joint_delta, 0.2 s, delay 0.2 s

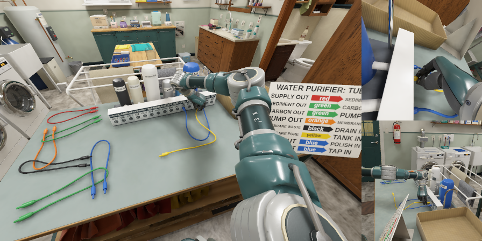R joints 99 50 -120 63 -103 97 -34, 564 -496 899, 12 -10 -99, -65 -76 -1, 0, tips 16 39 126, 25 54 127, 7 54 127, -10 43 56, -22 42 51. Torso joints 653. Base. Head -36 43. Camera 117 -53 1380, 59 -43 -68, -59 -81 0

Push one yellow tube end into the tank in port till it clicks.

R516531493554470478469499t504539479i493479490m498479487r500500500l501499501 B500500501 E500500
